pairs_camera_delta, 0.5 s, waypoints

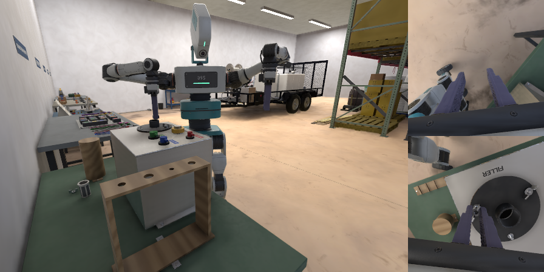R -258 -105 1012, 2 96 27, 16 27 -95, 16. L 310 -143 939, 2 96 28, -22 28 -94, 47. Base. Camera 522, -2 -96 -28

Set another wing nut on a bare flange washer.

R: position x=-1 y=+8 z=+2 rotation rx=+0.5 ry=+0.2 rz=-0.2 grip=-15 | L: position x=+0 y=+0 z=+0 | base forward=+0 left=+0 turn_left=+0.0
